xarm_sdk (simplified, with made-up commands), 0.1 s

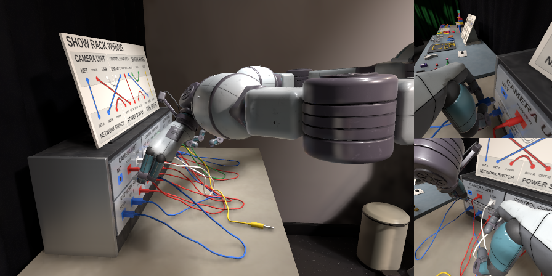R 781 -118 1003, -16 45 -88, 93 35 1, 21, tips 24 29 134, 25 87 135, 9 54 93. L 911 102 981, 48 -3 -88, -4 -100 1, 1, tips 26 -42 133, 27 -72 135, 9 -56 78. Base. Camera 691 763 1275, 9 -96 -26, -100 -9 -1
right.set_servo_cartesian([780.7, -118.2, 1003.0, 179.5, -28.5, 111.0])
right.set_gripper_position(152)
right.move_thumb(24.2, 29.0, 133.5)
right.move_index(25.2, 87.2, 135.1)
right.move_middle(9.0, 54.1, 92.6)
left.set_servo_cartesian([910.5, 101.8, 980.9, 179.2, -28.5, -2.0])
left.set_gripper_position(10)
left.move_thumb(26.0, -41.9, 133.0)
left.move_index(27.0, -71.9, 134.9)
left.move_middle(8.8, -55.6, 78.1)
base.move(0.0, 0.0, 0.0)

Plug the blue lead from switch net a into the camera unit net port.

right.set_servo_cartesian([779.5, -117.0, 1004.2, 179.4, -28.4, 111.1])
right.set_gripper_position(149)
right.move_thumb(24.2, 28.9, 133.6)
right.move_middle(9.0, 54.1, 92.7)
left.set_servo_cartesian([926.1, 103.3, 972.9, 180.2, -28.9, 0.0])
left.set_gripper_position(0)
left.move_thumb(29.8, -67.7, 118.6)
left.move_index(32.4, -47.8, 119.0)
left.move_middle(8.8, -56.1, 77.9)
base.move(-0.1, 0.0, 0.0)
